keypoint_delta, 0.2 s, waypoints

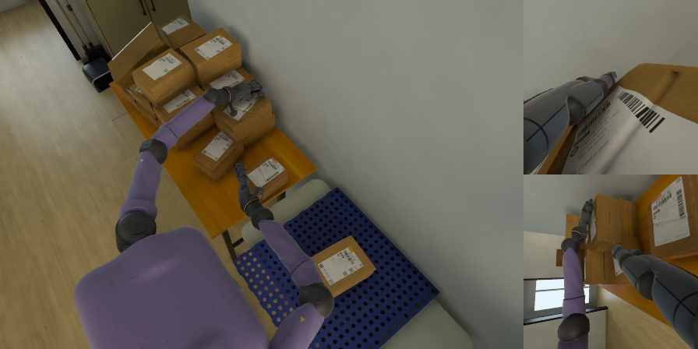R -160 974 574, -86 -27 42, 20 59 78, 26, tips 52 88 63, 26 129 85, 7 129 85. L -80 1034 964, 33 90 29, -67 44 -60, 0, tips 59 -81 68, 26 -79 102, 7 -79 102. Camera 1198, -3 86 51, 100 4 0

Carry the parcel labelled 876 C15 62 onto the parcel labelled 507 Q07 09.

R500500500501503504499497497t500500500i500500500m500500500 L495500492499500501499500501t500500500i500501500m500501500
